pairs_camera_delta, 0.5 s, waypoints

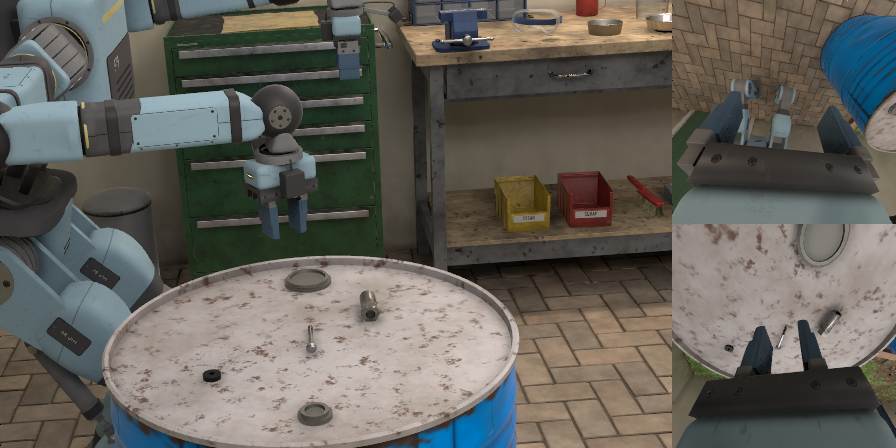R -77 1 1575, 5 94 35, 86 -22 46, 34. L 23 -307 2078, 6 94 35, 5 34 -94, 94. Camera 1559, -6 -94 -35

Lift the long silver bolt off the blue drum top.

R: position x=+31 y=+88 z=-57 rotation rx=+1.3 ry=+23.3 rz=+8.5 grip=-4 | L: position x=+0 y=+0 z=+0
